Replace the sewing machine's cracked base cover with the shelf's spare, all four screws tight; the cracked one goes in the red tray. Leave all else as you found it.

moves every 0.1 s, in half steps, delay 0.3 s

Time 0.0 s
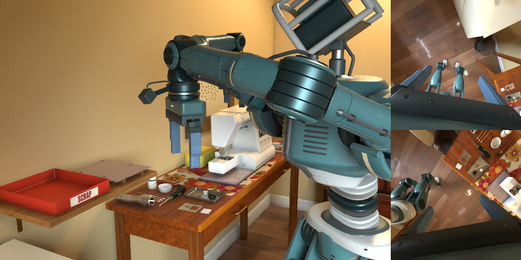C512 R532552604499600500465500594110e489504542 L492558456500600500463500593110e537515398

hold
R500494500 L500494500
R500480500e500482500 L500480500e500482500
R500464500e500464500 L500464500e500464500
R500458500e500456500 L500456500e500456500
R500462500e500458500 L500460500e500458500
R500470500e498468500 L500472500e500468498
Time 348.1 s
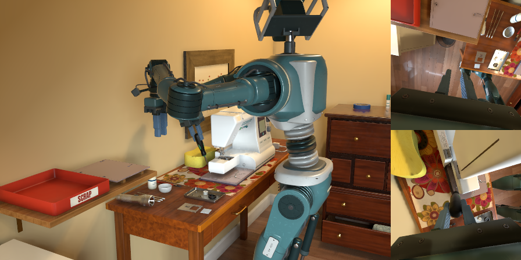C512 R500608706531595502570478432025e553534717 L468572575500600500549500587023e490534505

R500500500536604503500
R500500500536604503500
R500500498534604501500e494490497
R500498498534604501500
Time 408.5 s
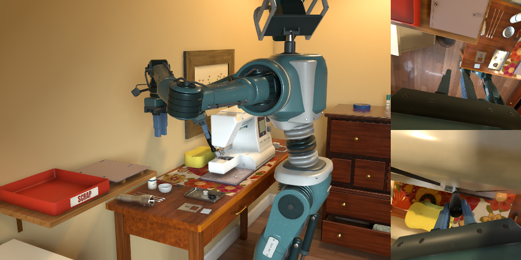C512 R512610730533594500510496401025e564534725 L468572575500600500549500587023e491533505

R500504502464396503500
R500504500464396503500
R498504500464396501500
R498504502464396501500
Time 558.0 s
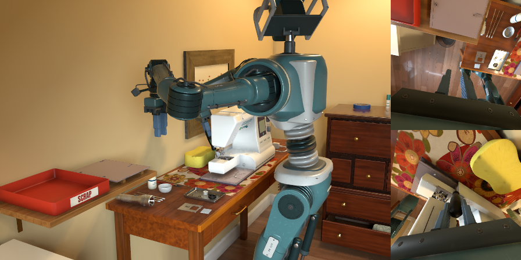C512 R512608730531595498478509597025e564527725 L468572575500600500549500587023e490533505

hold
R502504500486456499500
R500504500472412501500
R500504500464396501500
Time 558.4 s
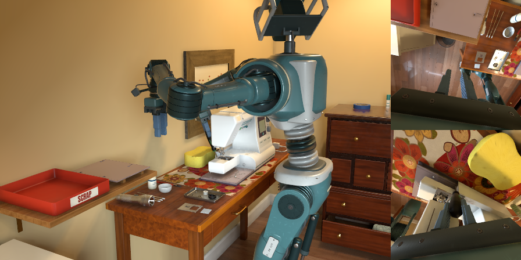C512 R512608730532595498479509597025e563527725 L468572575500600500549500587023e490533505

R500504502464396501500
R502504500464396501500
R502504500464394501500
R502504502464394501500
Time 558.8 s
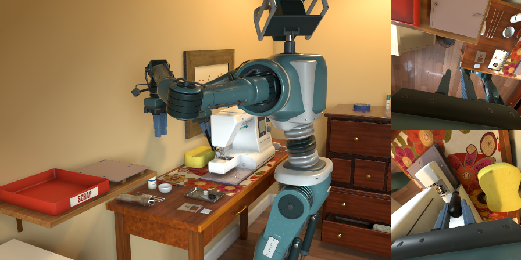C512 R512609730532595499422527556025e564529725 L468572575500600500549500587023e490533505

R502504502464396501500
R502504502464396501500
R502504502462396501500e506504503
R502504502462396501500
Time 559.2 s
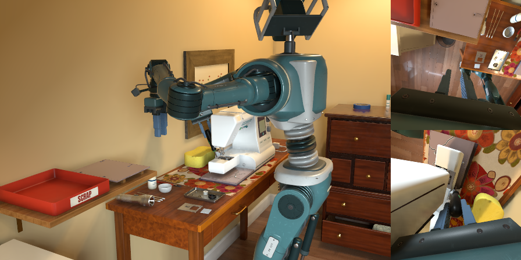C512 R512609730532595499406532487025e564531725 L468572575500600500549500587023e490533505

R502504500464394501500
R502504500464394503500
R502504502464396501500
R500504502464396501500
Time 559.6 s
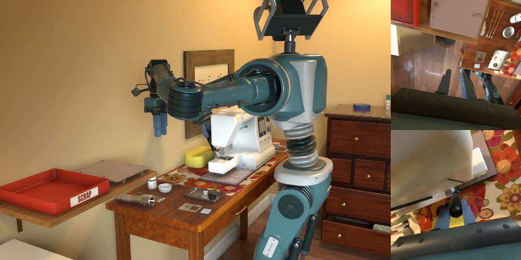C512 R512608730532595499454515413025e565532726 L468572575500600500549500587023e490533505

R500504502464396501500
R502504502464396501500e504502502
R502504502464396501500
R500504502464396501500
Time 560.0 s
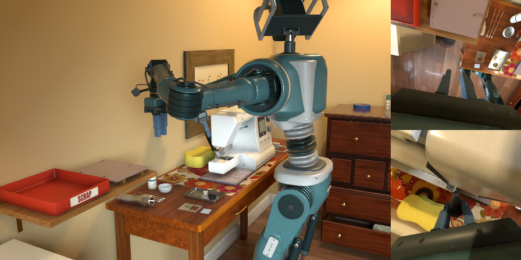C512 R512608730532595499530489405025e566534726 L468572575500600500549500587023e491533505

R500504502464396501500
R500504500464396501500
R500504500464396503500
R500504500464396503500e504500502
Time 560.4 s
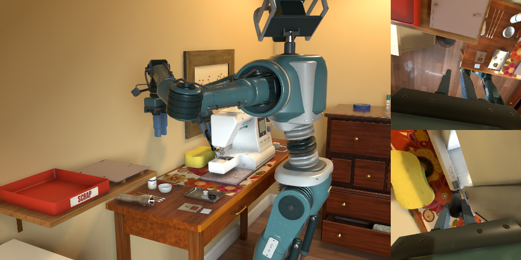C512 R512608730532595499586470459025e566534726 L468572575500600500549500587023e490534505

R500504502464396501500
R500504502464396501500
R500504500464396501500
R500504500464396503500
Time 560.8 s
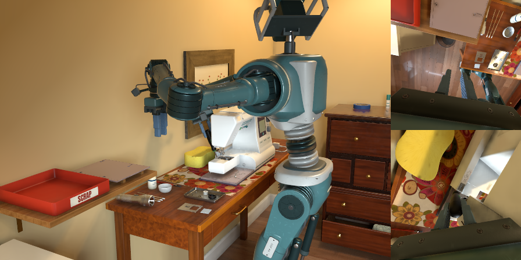C512 R512608730532595499587471540025e566535726 L468572575500600500549500587023e490533505

R500504500466404503500
R500500500478440502500
R500496500494484501500
R500496500514540501500
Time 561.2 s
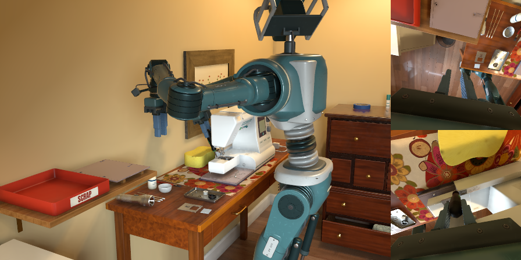C512 R512608730532595499541487590025e566536726 L468572575500600500549500587023e490533505

R500496502528584499500e498488500
R500496502534600499500
R500498500536604497500
R502500500536604497500
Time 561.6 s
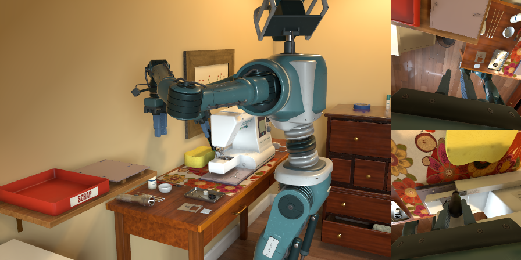C512 R512608730531595498553484583025e566535726 L468572575500600500549500587023e490534505

R502500500536604499500
R500498500536604499500
R500498500536604499500
R500500500536604497500
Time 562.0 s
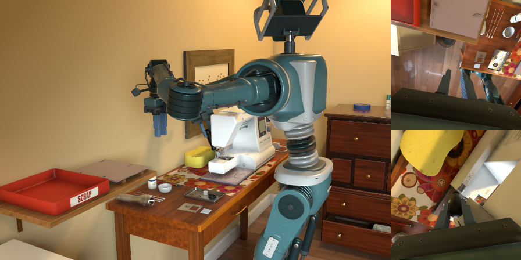C512 R512608730532595498594469515025e566534726 L468572575500600500549500587023e490534505

R500500500536604499500
R502500500536604499500e498488500
R500498500536604499500
R500498500536602497500
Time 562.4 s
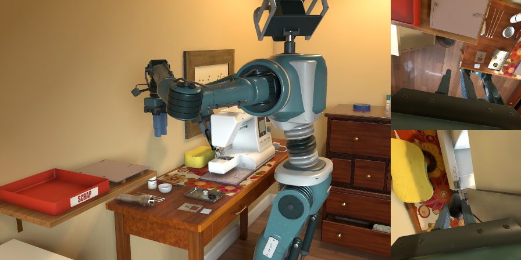C512 R512608730532595498579472446025e566534726 L468572575500600500549500587023e490534505

R500500500536602497500
R502500500536604499500
R502500500536604499500
R500498500536604497500
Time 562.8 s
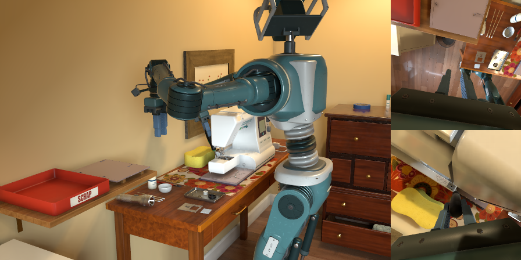C512 R512608730532595498506496400025e566532726 L468572575500600500549500587023e490533505

R500500500536604497500
R500500500538604497500e496490496 Le500502500
R500500500538604497500
R500498500536604497500
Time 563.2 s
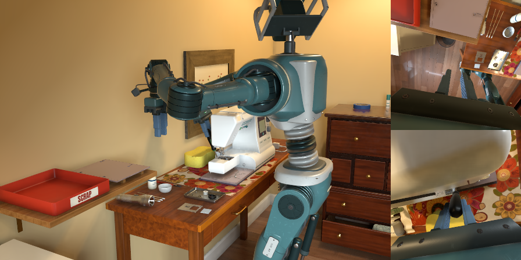C512 R512608730531595498442518421025e566532726 L468572575500600500549500587023e490533505

R500498500536602497500
R500500500538602497500
R500500500538604497500e493488495
R500500502536604499500
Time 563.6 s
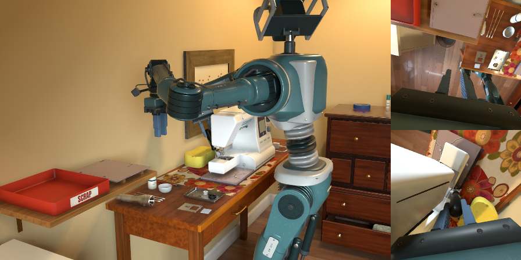C512 R512608730532595498405532502025e565530726 L468572575500600500549500587023e490534505

R500498502536604499500
R500498502538604497500
R500500500534596497500
R502504502522560498500
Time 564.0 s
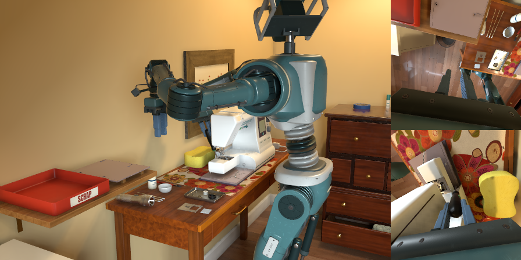C512 R512608730531595498437522575025e564528725 L468572575500600500549500587023e490534505

R504506502
R504506502
R502504502502500498500
hold
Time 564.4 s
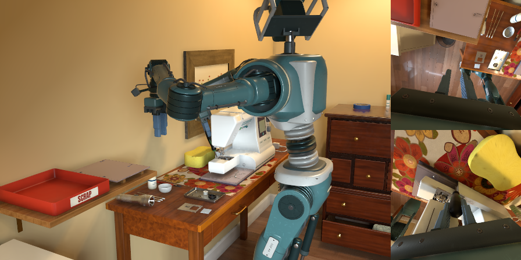C512 R512608730531595498478509597025e564528725 L468572575500600500549500587023e490534505

hold
R502504500486456499500
R500504500470412501500
R500504500464396501500
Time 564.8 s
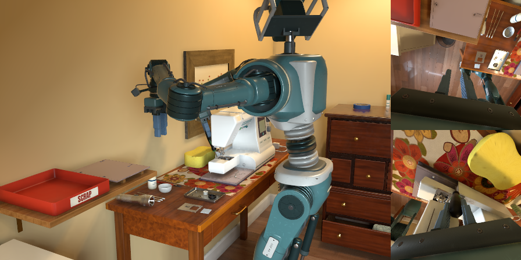C512 R512608730532595498479509597025e563528725 L468572575500600500549500587023e490534505

R502504500464394501500
R502504500464394501500e504504502
R502504502464394501500
R502504502464394501500
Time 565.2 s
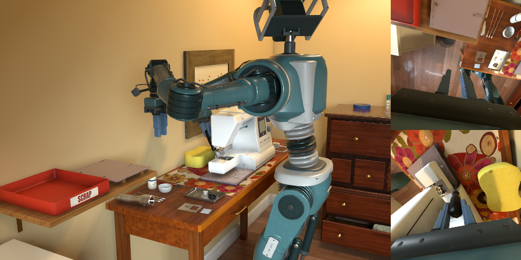C512 R512608730532595499422527556025e564530725 L468572575500600500549500587023e490534505

R502504502464394501500
R502504502464394501500
R502504502464396501500
R502504502464396501500
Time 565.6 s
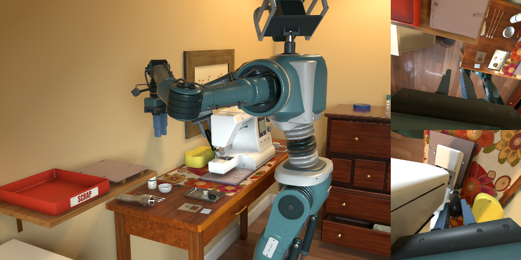C512 R512608730532595499408531477025e564531725 L468572575500600500549500587023e490534505

R502504502464394501500e504502504
R502504502464394501500
R502504502464396501500
R502504502464396501500
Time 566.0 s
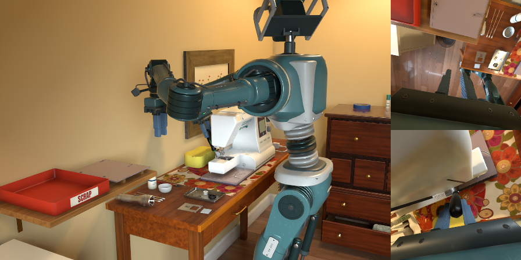C512 R512608730532595499454515413025e565532726 L468572575500600500549500587023e490534505

R502504502464396501500
R500504502464396501500
R500504502464396501500
R500504500464396501500e502500500
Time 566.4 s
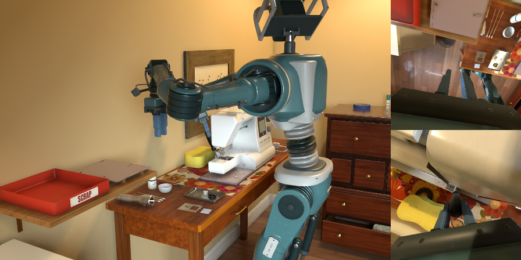C512 R512608730532595499529489405025e566533726 L468572575500600500549500587023e490534505

R502504500464396501500
R500504500464394501500
R500504502464396501500
R500504502464396501500
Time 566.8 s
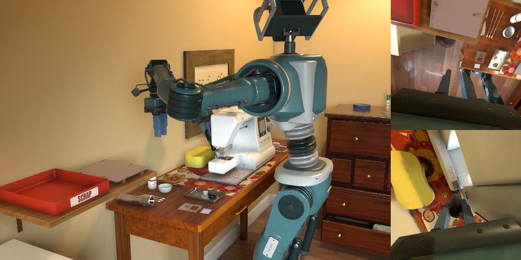C512 R512608730532595499586470459025e566534726 L468572575500600500549500587023e490534505

R500504500464396501500
R502504500464396501500
R502504500464396503500
R500504500464396501500e504498500
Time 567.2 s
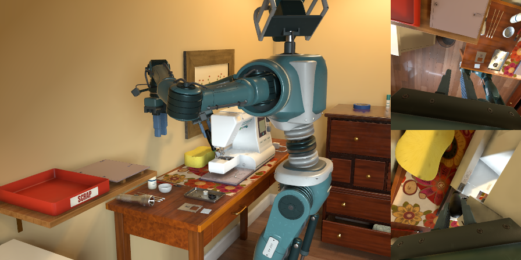C512 R512608730532595499590470530025e566535726 L468572575500600500549500587023e490534505

R500504500466404501500
R500500502478440502500
R500496500494484501500
R500496500514540501500
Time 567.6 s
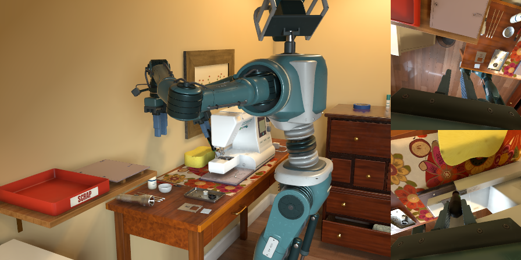C512 R512608730532595499533490594025e566536726 L468572575500600500549500587023e490534505

R500496500530582499500
R500498502536600499500
R500498502536604497500
R502500502536604497500
